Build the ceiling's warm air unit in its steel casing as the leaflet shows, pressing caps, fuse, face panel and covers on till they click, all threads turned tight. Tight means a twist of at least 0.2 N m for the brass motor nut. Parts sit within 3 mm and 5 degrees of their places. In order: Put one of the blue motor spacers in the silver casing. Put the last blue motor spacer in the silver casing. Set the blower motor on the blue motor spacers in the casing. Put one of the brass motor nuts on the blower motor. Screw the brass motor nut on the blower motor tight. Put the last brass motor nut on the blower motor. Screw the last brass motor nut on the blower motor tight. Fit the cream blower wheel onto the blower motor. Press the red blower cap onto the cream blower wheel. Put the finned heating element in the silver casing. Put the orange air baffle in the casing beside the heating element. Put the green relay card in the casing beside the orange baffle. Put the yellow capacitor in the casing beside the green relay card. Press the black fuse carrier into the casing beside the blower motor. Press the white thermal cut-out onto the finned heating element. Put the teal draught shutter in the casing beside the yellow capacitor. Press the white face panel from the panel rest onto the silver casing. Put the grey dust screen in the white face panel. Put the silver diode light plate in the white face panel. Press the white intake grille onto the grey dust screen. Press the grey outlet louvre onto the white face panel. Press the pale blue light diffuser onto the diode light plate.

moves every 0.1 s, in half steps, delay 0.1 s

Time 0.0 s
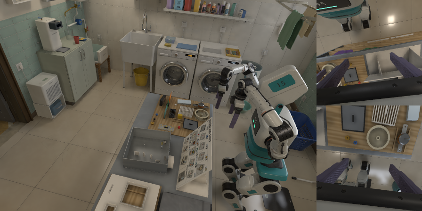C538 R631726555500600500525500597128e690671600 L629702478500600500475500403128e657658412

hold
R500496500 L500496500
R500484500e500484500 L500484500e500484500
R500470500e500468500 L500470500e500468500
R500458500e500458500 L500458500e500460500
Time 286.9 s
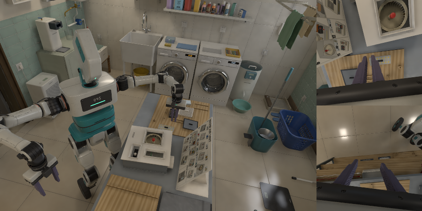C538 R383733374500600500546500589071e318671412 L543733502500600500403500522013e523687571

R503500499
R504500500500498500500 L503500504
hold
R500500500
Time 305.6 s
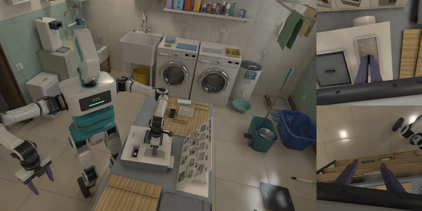C538 R378733374500600500549500587071e315671415 L511750444500600500488500401007e519690519

hold
hold
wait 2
L500500500
L500492500
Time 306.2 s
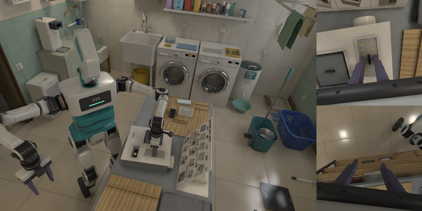C538 R378733374500600500549500587071e315671415 L511751444500600500488500401026e519690519

L501474503
L506456510
L514446525
L522450548502500501500
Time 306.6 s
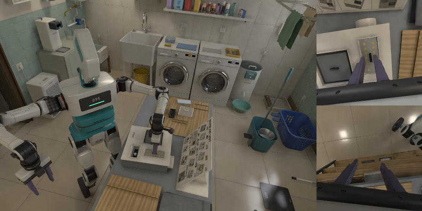C538 R378733374500600500549500587071e315671415 L512744446500600500488500401026e519687520

L536466573
L545486587500502500500
L548500595
L548508595502502501500
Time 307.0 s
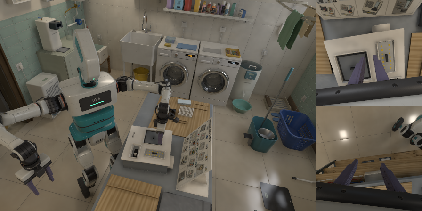C538 R378733374500600500549500587071e315671415 L520738462500600500487500401026e523685534

L548514595502504501500
L546516594
L548516595502504501500
L548516595502504501500
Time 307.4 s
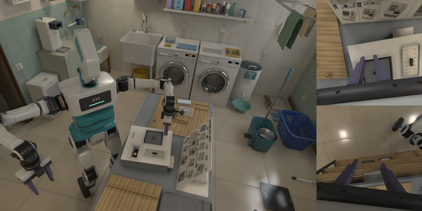C538 R378733374500600500549500587071e315671415 L531741483500600500485500401026e526688555

L546516594502504501500
L547516592502504501500
L548516593500504500500
L548516595500504500500
